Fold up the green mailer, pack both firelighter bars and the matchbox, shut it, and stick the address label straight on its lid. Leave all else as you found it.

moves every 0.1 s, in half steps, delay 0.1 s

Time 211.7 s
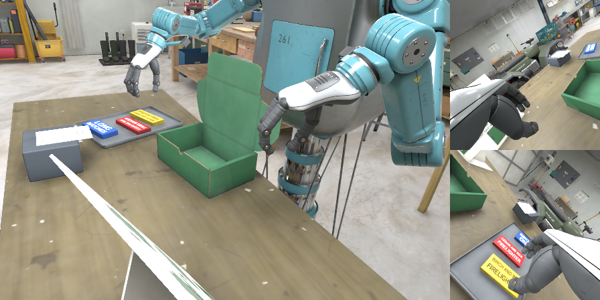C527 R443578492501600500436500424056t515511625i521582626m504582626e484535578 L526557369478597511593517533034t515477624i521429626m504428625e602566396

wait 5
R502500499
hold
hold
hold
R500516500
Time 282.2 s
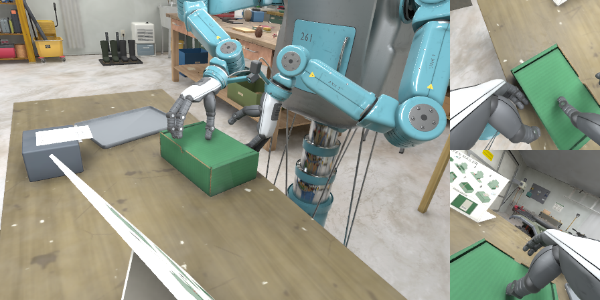C527 R486578419495593463425472440072t515504625i521591625m504591625e476514512 L512583434429557541467421552050t515486624i522421625m504421625e601559404

R495484497 L541454489492510500500
R498470499t500499500 L552442479485522498500
R499458502e493470504 L551452467475536499500
R500452506500498500500e490462509 L542468457468548498500
R497450518502494499500t501499499 L535476453464552497500
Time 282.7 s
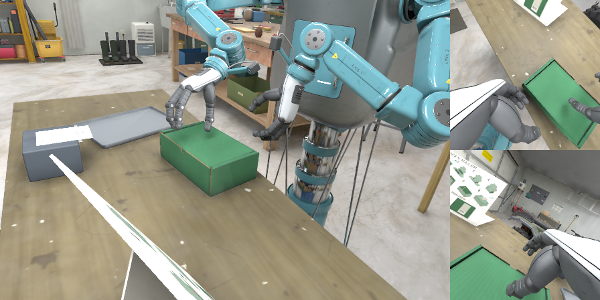C527 R486571419494592462425471440073t514503625i521591625m504591625e475510513 L524571429438564546479430568050t515486624i522421625m504421625e606554397

R495452535503490497500 L533478454462552496500
R495464549505486495500 L534480458462552498500
R493478558507482494500t500499500 L532480458464552497500e543446459
R494486562509482494500 L528480457465554499500
R494486562507482494500 L520478459465554501500
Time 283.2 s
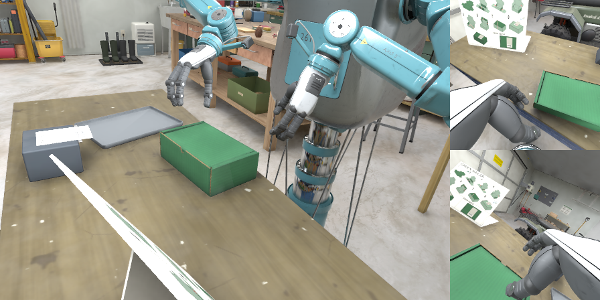C527 R484561431502594466432476431074t515502624i521591625m504591625e470501526 L534566417462581545517459589050t515486624i522421625m504421625e615541384

R494488562507480494500e493470574 L511478466466554505500
R492488562509480494500e499466571 L504478468469556508500
R492486562509482494500e503470570 L500480469471556508500
R494486562507482494500e508472566 L500478469471556508500
R495490557507484494500e510470558 L498478471470556510500
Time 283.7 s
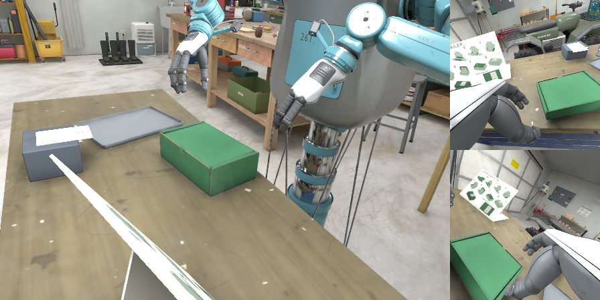C527 R483558448512596473444484419074t515502624i521591625m504591625e469494545 L536561407478592534563486577050t515486624i522421625m504421625e626530378

R495488551507484496500e509472549 L498478471470556510500
R497492542507486496500e512478542 L498482471474554509500
R494492533503490497500 L499482473475548509500
R496496524503494497500 L499488482481536505500
R498496515503496497500 L499490488486524504500
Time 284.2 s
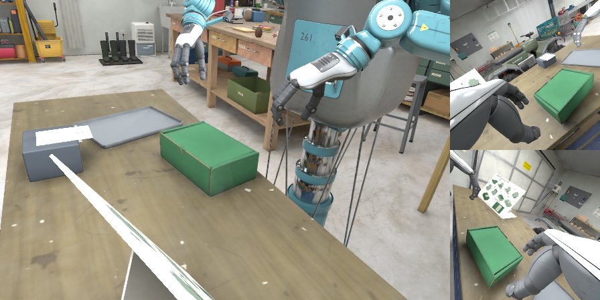C527 R482555460518596479454490412074t515502624i521591625m504591625e472488559 L536556399483597519591508540050t515486624i522421625m504421625e636521377

R500500508 L500496494494512502500
R501500502500498500500 L501498498498504501500
R500500500 L500500500
hold
B501500501
B509496508
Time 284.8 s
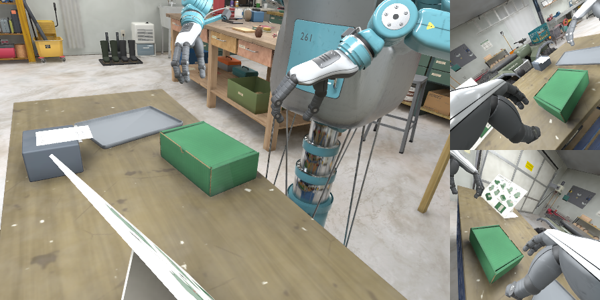C527 R482555461519596481456491411074t515502624i521591625m504591625e473487561 L536555398484597516594511532050t515486624i522421625m504421625e637519376

B522489520
B535483531
B542480537
B541480537
B533484530
